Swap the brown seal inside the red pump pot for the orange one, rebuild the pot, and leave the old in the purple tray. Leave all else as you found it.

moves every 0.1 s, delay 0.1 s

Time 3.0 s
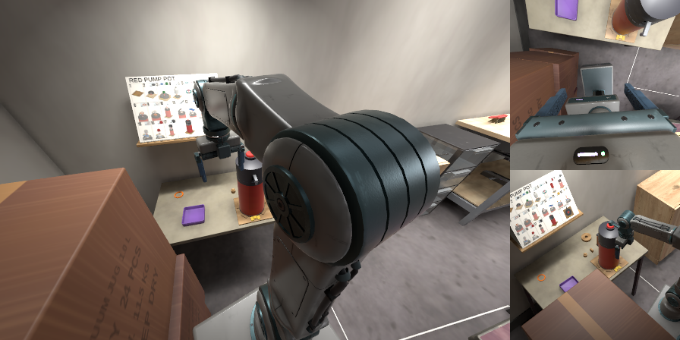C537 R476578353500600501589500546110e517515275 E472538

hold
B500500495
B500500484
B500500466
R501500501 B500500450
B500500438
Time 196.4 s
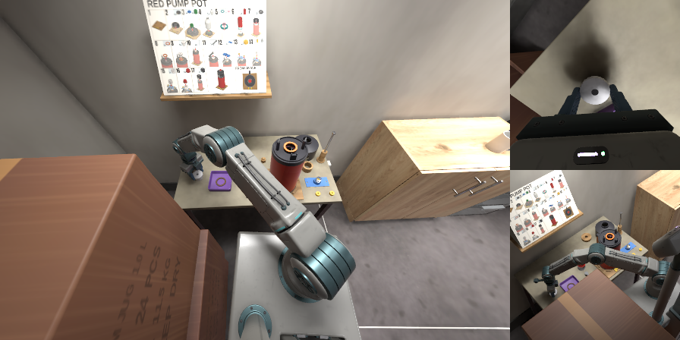C553 R422686383500600500552500585055e479580335 E502554

R503466499
R507466498
R517463496
R528460494
R535458492
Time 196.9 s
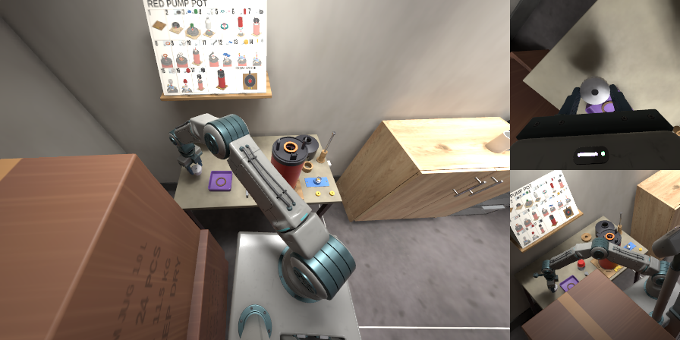C553 R427668382500600501552500585055e487562332 E502554

R537458491
R537457491
R537457491499499499500
R537457491499496499500
R537457491499491500500
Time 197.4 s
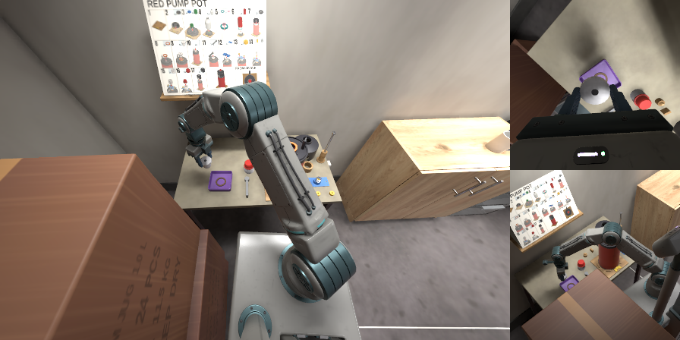C553 R446646377500600500551500586055e502540325 E502554

R537457491500485500500
R538457492500480500500
R538458493500476500500
R539458493499473500500
R540459493499471499500
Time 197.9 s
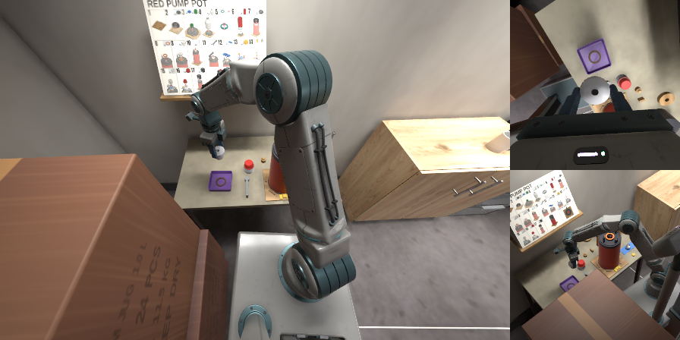C553 R466624373499600501520500598055e520524313 E502554

R540460494500470499500
R541461495500468500500
R543463496500467500500
R545465497500467500500
R547468498499467500500
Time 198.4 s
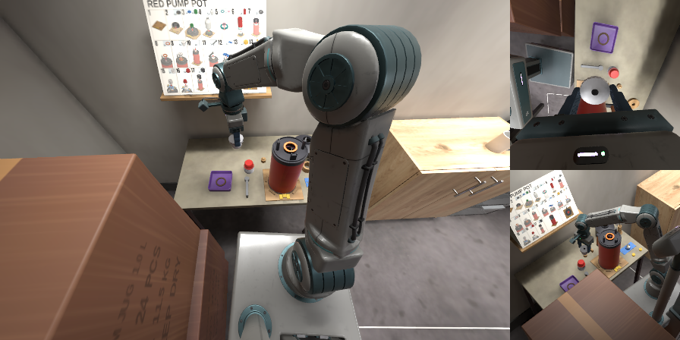C553 R487603370500600501464499593055e534516298 E502554

R550473499499467500500
R552478502500468500500
R553484504500470500500
R555490506500472500500
R556500508500474500500
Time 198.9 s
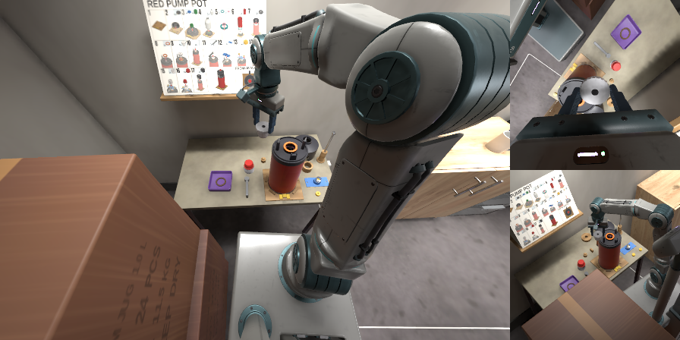C553 R514591370500600500420500559055e540512289 E502554

R553509510500476500500
R545518510500481500500
R534524509500486500500
R520528505501492499500
R508531502501496499500
